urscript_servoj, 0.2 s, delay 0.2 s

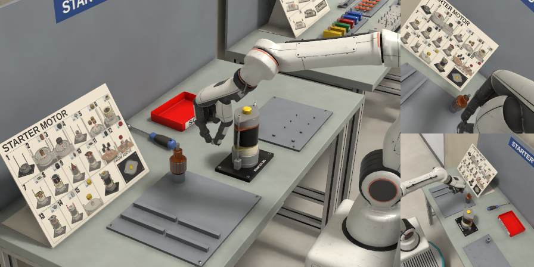R joints -16 -20 122 -27 49 9, 505 112 201, 0 -1 -100, 100 2 0, 0, tips 21 54 176, 23 80 178, 9 64 89, -15 61 80, -31 59 72. Torso joints 437. Base. Camera -232 1410 1109, 44 -74 -51, -86 -52 0
servoj([-0.2822, -0.3485, 2.1380, -0.4743, 0.8618, 0.1631])
rq_move(255)
set_thumb([0.021, 0.054, 0.176])
set_index([0.023, 0.080, 0.178])
set_middle([0.009, 0.064, 0.089])
set_ring([-0.015, 0.061, 0.080])
set_little([-0.031, 0.059, 0.072])
set_torso([0.437])
set_base([0.000, 0.000, 0.0000])

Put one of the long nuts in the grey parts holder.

servoj([-0.3156, -0.2699, 2.3119, -0.5408, 0.5890, 0.4439])
set_thumb([0.023, 0.066, 0.172])
set_index([0.025, 0.070, 0.174])
set_ring([-0.015, 0.062, 0.079])
set_little([-0.030, 0.059, 0.072])
set_base([0.000, 0.000, -0.0003])
